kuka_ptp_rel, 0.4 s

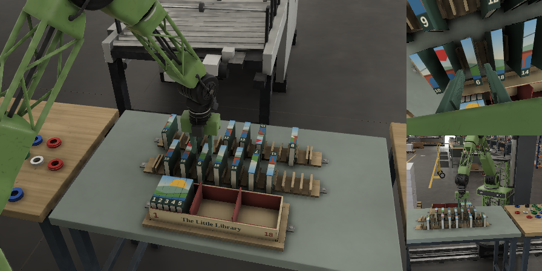R joints -4 38 111 -1 31 -31, 798 50 98, 0 0 -100, 59 -81 0, 42. Torso joints 640. Base. Camera 199 -758 933, 48 64 -61, 77 -63 -6

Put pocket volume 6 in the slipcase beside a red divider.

PTP_REL {A1 -0.11, A2 0.23, A3 -0.53, A4 -0.01, A5 0.33, A6 0.11}
